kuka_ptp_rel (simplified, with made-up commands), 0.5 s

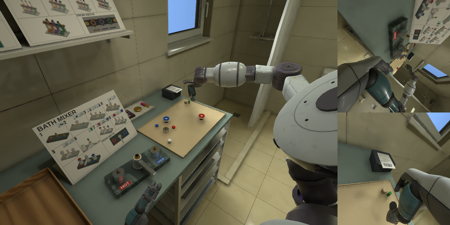R joints 144 62 -116 85 64 -67 73, 865 -555 872, -1 0 -100, 74 -67 0, 21, tips 24 29 133, 25 87 136, 8 54 93. L joints 26 28 21 137 108 -71 114, 503 179 973, 7 -85 52, -45 44 78, 119, tips 21 14 152, 30 -130 154, 6 -130 154. Torso joints 287. Base. Camera 236 388 1504, 56 -61 -56, -75 -67 -1

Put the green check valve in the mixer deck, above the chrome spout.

R: PTP_REL {A1 -3.74, A2 -2.91, A3 -1.20, A4 -6.46, A5 0.65, A6 5.34, A7 -0.86}
R: GRIP(14.0)
R: SET_thumb({thumb_x 0.1, thumb_y 3.6, thumb_z 0.1})
R: SET_index({index_x 0.8, index_y -3.6, index_z 0.0})
L: PTP_REL {A1 -0.11, A2 -0.04, A3 0.06, A4 0.05, A5 0.03, A6 -0.02, A7 -0.07}
